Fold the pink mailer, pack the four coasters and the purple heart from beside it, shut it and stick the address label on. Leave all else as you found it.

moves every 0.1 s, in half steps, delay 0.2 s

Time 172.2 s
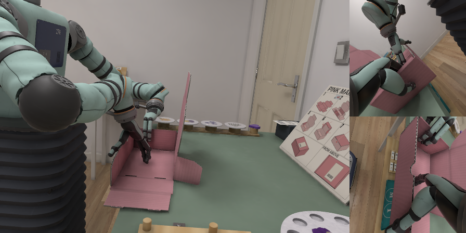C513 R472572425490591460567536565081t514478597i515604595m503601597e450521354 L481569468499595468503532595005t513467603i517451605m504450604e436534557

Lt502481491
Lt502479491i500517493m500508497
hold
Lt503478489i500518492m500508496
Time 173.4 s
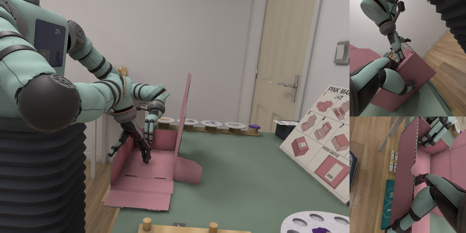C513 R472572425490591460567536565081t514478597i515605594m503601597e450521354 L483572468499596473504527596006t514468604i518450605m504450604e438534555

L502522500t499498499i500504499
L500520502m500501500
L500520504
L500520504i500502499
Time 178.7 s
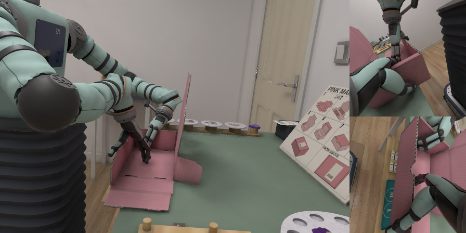C513 R472572425490591460567536565081t514478597i515604595m503602597e450521354 L480574468464592485498515599007t513470604i518451605m504450605e449529549

hold
hold
L498520502
L498522500
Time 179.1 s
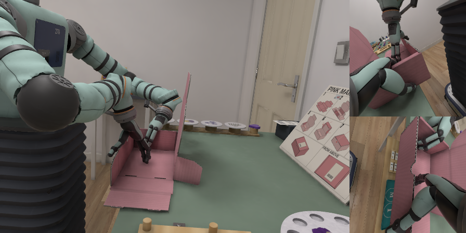C513 R471572425490591460567536565081t514478597i515605595m503602597e450521354 L480574468465592485498515599007t513470604i518451605m504450605e449529549

hold
L496522502
hold
hold
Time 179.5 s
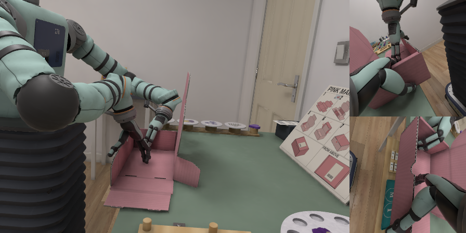C513 R471572425490591460567536565081t514478597i515605594m503602597e450521354 L480574468466593485498515599007t514470604i518451605m504450605e448529549

hold
Lt500494499i500505499m500502500
Lt501486495i499511496m500505498
Lt502477490i499517493m500508497
Lt502475487i499518491m500508496
Lt502475487i498518491m500508496
L496522500
L498522500
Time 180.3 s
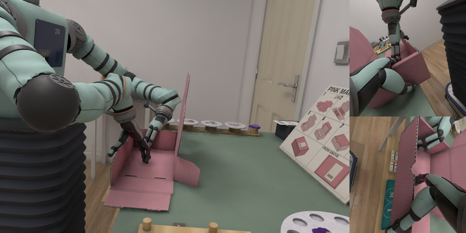C513 R471572425490591460567536565081t514478597i515605594m503602597e450521354 L480574468466593485498515599004t514468603i516452605m503451604e448529549

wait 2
Lt501487495i498509496m500504498
Lt499500500i499500500m500501500
Lt500501500i500499500m500499500
Lt500501500i501499500m500498500
Lt500501500i501498500m500498500
Lt500502500i500497500m500497500
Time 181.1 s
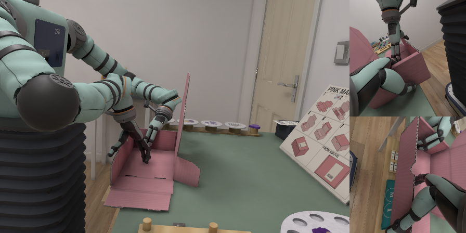C513 R471572425490591460567536565081t514478597i515605594m503602597e450521354 L480574468466593485498515599008t514470604i519450605m503450605e448529549

Lt499510500i500491500m500491500
Lt499516500i499488500m500488500
Lt499513500
Lt500507500i499494500
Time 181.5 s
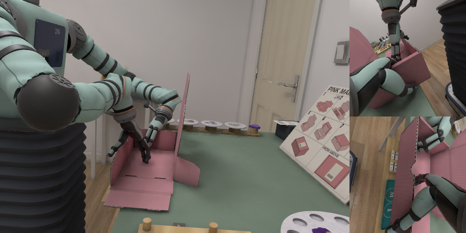C513 R471572425490591460567536565081t514478597i515605594m503602597e450521354 L480574468466593485498515599028t513481604i519440605m503440605e448529549

hold
hold
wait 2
L496512502
L496500502
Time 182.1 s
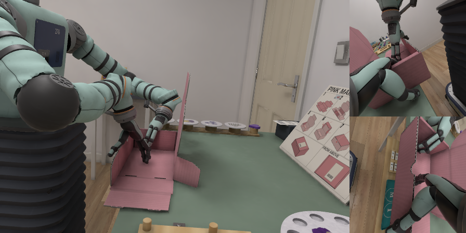C513 R471572425490591460567536565081t514478597i515605594m503602597e450521354 L480574468466593485498515599036t513485604i518437605m503437605e448529549

L498490500
L498482498
L498476498
L498480498
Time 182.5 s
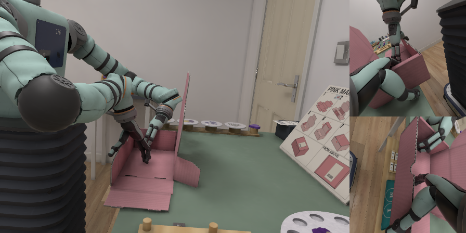C513 R472572425490591460567536565081t514478597i515604595m503602597e450521354 L480572468463592486498514599036t513485604i518437605m503437605e449528549

L500488498
hold
hold
hold
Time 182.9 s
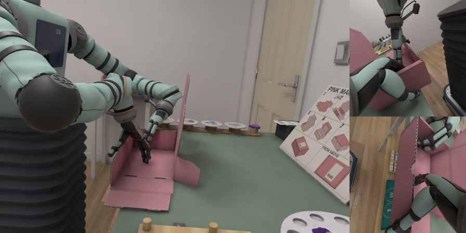C513 R472572425490591460567536565081t514478597i515604595m503602597e450521354 L480569468463592486498514599036t513485604i518437605m503437605e450527550

hold
hold
L500500496
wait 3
R491496493 L508474501t500506500i500494500m501494500
R487472491 L514448503500498498500t500511500i500488500m501488500
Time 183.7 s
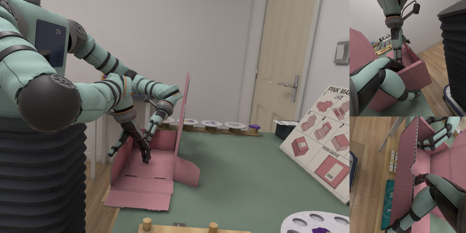C513 R472572425490591460567536565081t514478597i515604595m503602597e450521354 L480570468463592486498514599036t513485604i518437605m503437605e450527550

R491428489497500506500t499498498i501501500m501502499 L512434501505500487500t500516500i500484500m500484500
R494394481500500504500 L508430497509500473500t500516500i500484500m500483500
R509394455509496507500 L499442492514496462500t500513500i500489500e509466513
R528410425519492510500t500499499m500501499e445444417 L494460483518492458500i500494500
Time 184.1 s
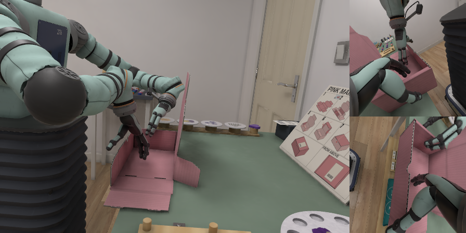C513 R470558422487590459566539565081t513476596i517603596m504603598e453510351 L484557468473596489499511599067t513500604i518421606m503421605e453519553

R538436403523488510500e421464414 L500474462517480466500t500503500
R541458389523486508500 L508484445512466477500
R538480381519486504500 L512498438505456487500
R532498380512484501500 L512516442502450496500
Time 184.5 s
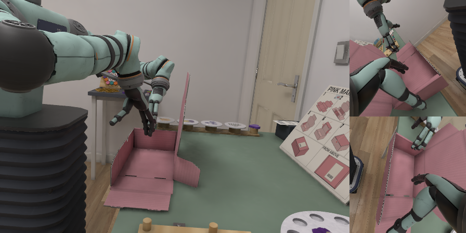C513 R478544403483595473557532576081t513475595i517603596m504604597e438500333 L485551461498600500484500599080t513507604i518414605m504415605e457514551

R539510389506482497500 L508548459500454500500
R554516400502478496500 L504578479498460500500
R578518421500470498500 L503596494498472498500
R599520447500466498500e565544541 L500596500500484498500
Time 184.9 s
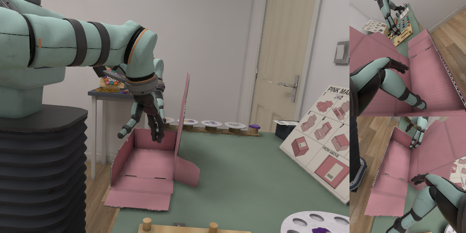C513 R486545381487596477548526584081t513475595i517603596m504604597e426498325 L487558451500600500455499589080t513507604i518415606m504415605e457522543

R611520482500462498500e591546565 L498570502
R610518513498462498500 L498538504500498500500
R588516557496466498500 L496520504
R564520594496472496500 L496514504
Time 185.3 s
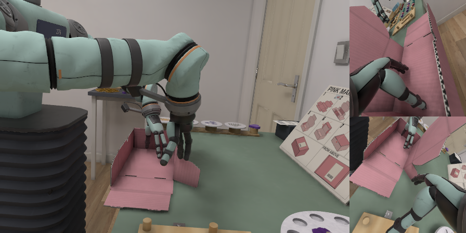C513 R509550371493597477524524594081t513475595i517603596m504604597e443506338 L488575451500600500446500584080t513507604i518415606m504415605e452531541

R541540604498484496500 L496514504m500499501
R522556594498492498500 Lm500499502
R508538559
hold
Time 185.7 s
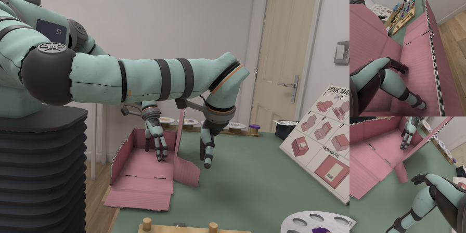C513 R521558390497597475508525597081t513475595i517603596m504604597e456512355 L488576451501600499446502584080t513507604i518414605m504414604e452531541

hold
R500498502
hold
R500500502i500499500
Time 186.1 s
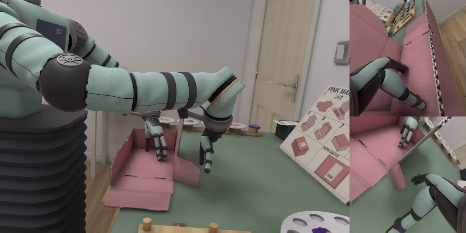C513 R522562394498597474507526596081t513475595i517603596m504604597e457513357 L488576451502600499446502584080t512507604i518414605m504414605e451532541

R494516497 Lm499499502
R485530492
R476528484
R469520477
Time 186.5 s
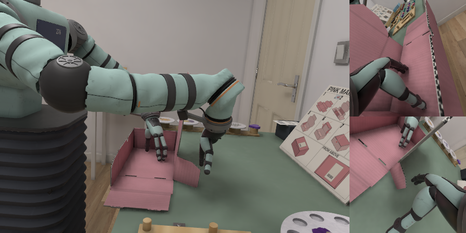C513 R520566394498597474507526596081t513475595i517602596m504604597e455515356 L488575451502600498446502584080t513507604i518414605m504414605e451532541

R468510465
R467502457
R456498462
R445498474i501500500
